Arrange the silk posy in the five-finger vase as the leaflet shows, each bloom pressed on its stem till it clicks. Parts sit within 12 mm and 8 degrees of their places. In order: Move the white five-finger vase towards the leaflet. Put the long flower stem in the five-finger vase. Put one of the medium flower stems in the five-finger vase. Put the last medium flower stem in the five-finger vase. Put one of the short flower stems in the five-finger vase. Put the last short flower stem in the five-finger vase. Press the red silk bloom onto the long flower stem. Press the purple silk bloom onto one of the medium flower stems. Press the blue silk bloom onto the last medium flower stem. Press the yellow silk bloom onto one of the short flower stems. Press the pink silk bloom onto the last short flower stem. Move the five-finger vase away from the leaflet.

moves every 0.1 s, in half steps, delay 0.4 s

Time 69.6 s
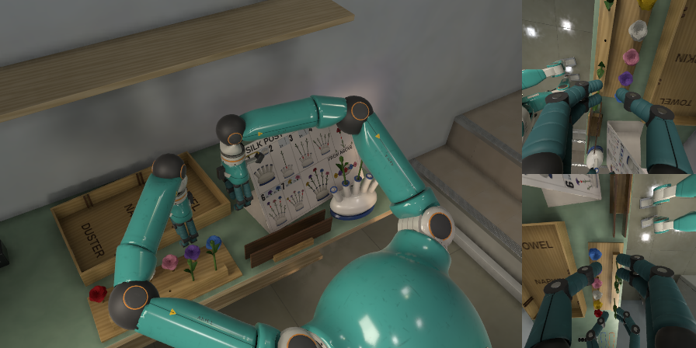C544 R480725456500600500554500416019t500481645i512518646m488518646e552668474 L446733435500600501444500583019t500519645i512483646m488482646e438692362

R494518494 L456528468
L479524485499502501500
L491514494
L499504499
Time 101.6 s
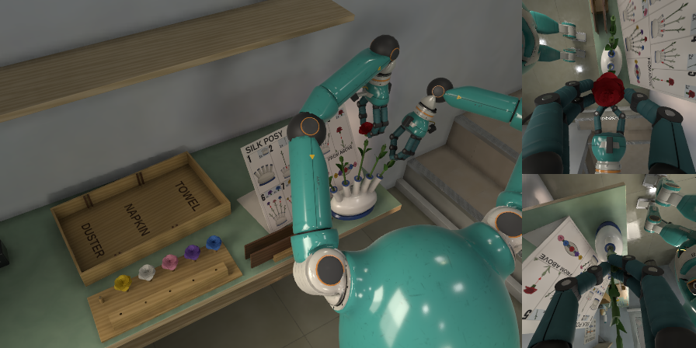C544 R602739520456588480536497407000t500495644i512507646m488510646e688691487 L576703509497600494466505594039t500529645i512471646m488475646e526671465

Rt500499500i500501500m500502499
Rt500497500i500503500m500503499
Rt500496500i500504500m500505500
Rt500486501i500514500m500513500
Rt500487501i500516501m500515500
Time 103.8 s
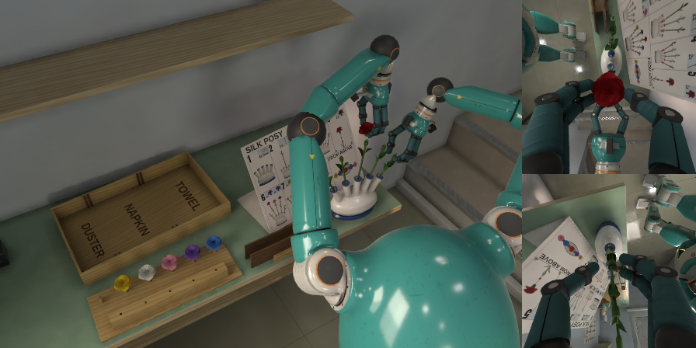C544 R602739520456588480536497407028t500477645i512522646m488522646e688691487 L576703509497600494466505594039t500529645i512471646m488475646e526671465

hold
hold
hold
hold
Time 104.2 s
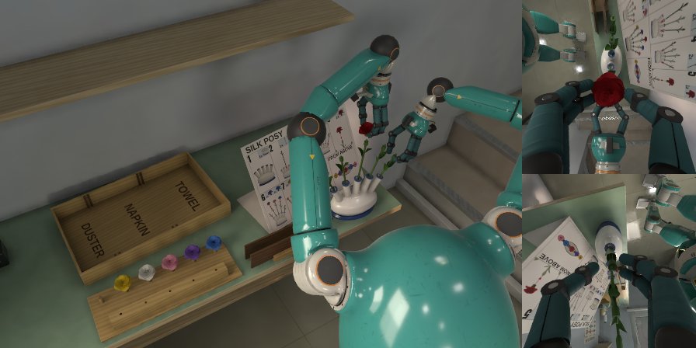C544 R602739520456588480536497407028t500477645i512522646m488522646e688691487 L576703509497600494466505594039t500529645i512471646m488475646e526671465

hold
L503506495499498502500
L504512491
L502514491
L501512496
L500512498
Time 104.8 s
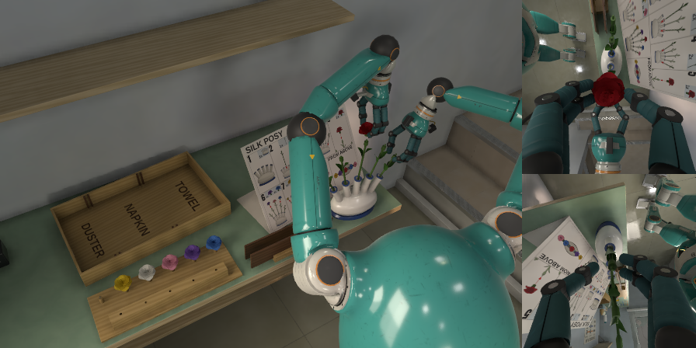C544 R602739520456588480536497407028t500477645i512522646m488522646e688691487 L576703508497600494466505594039t500529645i512471646m488475646e526671465

L500512500
hold
hold
hold
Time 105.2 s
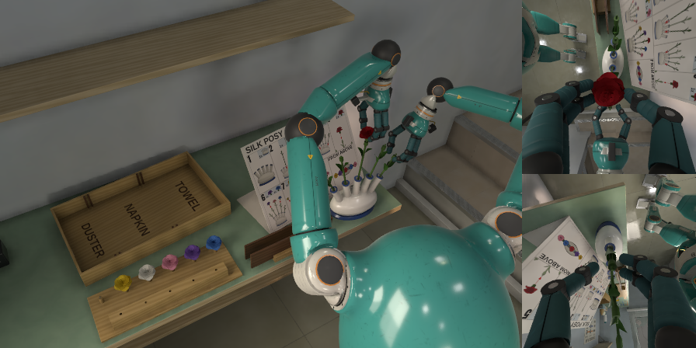C544 R602739520456588480536497407028t500477645i512522646m488522646e688691487 L577706507496600493465505594039t500529645i512471646m488475646e524672465

hold
hold
L498500500
hold
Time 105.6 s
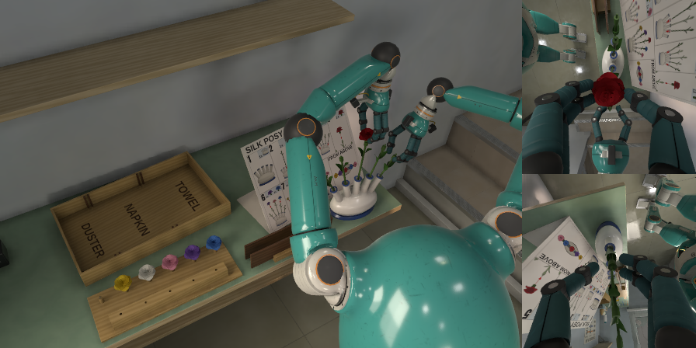C544 R602739520456588480536497407028t500477645i512522646m488522646e688691487 L576707507496600493465505594039t500529645i512471646m488475646e524672465

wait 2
L500504498
L500510498
L500514498
L500516500
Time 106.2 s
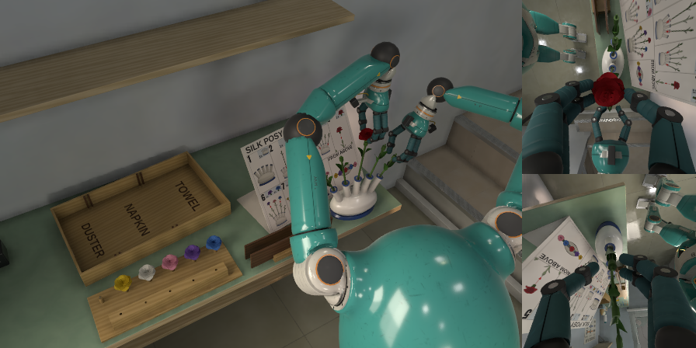C544 R602739520456588480536497407028t500477645i512522646m488522646e688691487 L576707507496600493465505594039t500529645i512471646m488475646e524672465

L500520500
L500520500
L500520500
R499500502 L500520500
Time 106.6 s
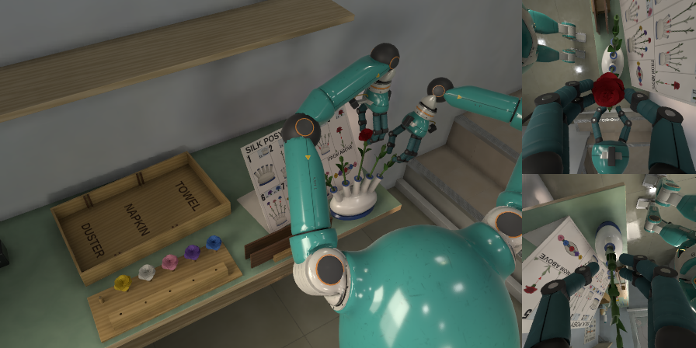C544 R602739519456588480536497407028t500477645i512522646m488522646e688691487 L576707507496600494465504594039t500529645i512471646m488475646e523672465

hold
hold
hold
L500512500t500489497i500509498m500508498
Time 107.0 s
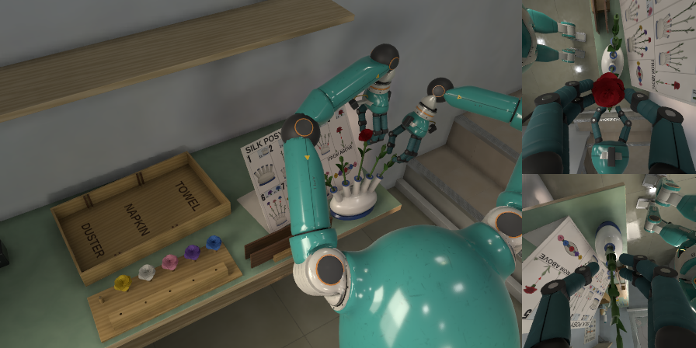C544 R602739519456588480536497407028t500477645i512522646m488522646e688691487 L576708507496600494465504594039t500529645i512471646m488475646e522672465

L500504502t500500501i500501500m500501500
L500502502t500501500i500499500m500499500
Lt500503500i500497500m500497500
Lt500503500i500496500m500496500
Lt500508500i500492500m500489500
Lt500508500
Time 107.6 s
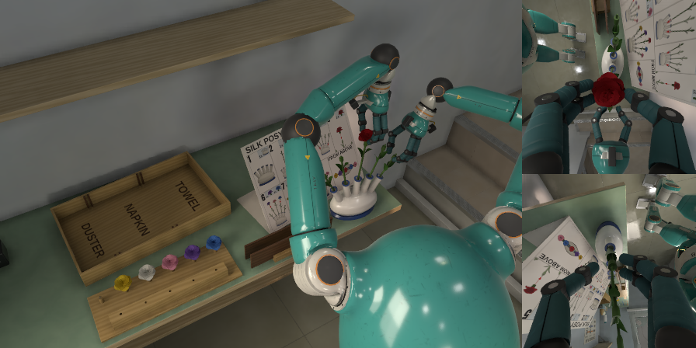C544 R602739520456588480536497407028t500477645i512522646m488522646e688691487 L576708507496600494465504594039t500530645i512471646m488475646e523672465

Lt500505500i500495500
Li500498500
hold
R502498500t500495500i500504500m500504500 L500496500
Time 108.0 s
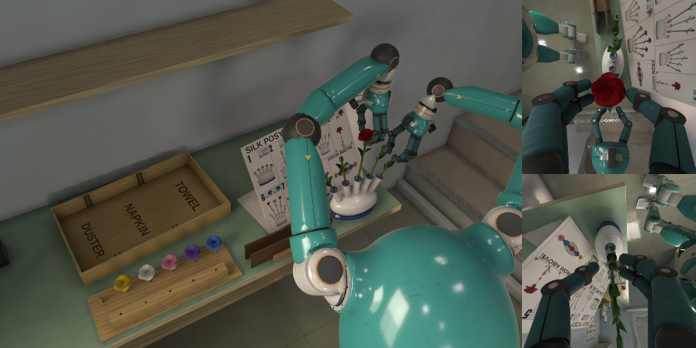C544 R602739520456588480536497407028t500477645i512522646m488522646e688691487 L576708507496600493465505594048t500534645i512466647m488470646e523673465

R507486502t500487500i500513500m500513500 L500484502
R515468509500500498500t500484500i500515500m500515500 L502466501500502500500
R518442520503504489500 L502450501503508497500
R517420533509506477500e462456504 L500444502509516494500
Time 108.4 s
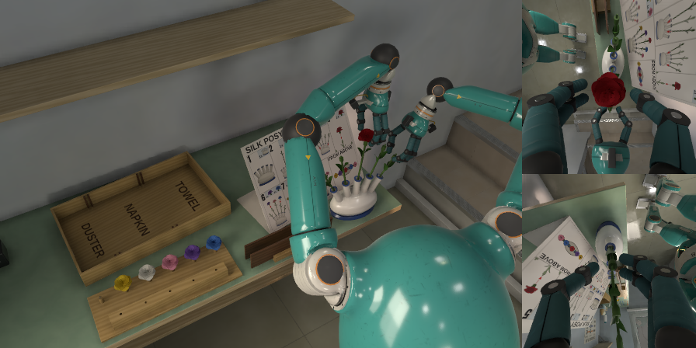C544 R602739520456588480536497407028t500477645i512522646m488522646e688691487 L576708507496600493465505594060t500539645i512462647m488463646e523673465

R511406545513508464500e434440509 L498456500509516494500
R507400550516512457500e412434512 L498474499507514496500
R506406548518512456500 L500488500506508499500
R507418542515510461500
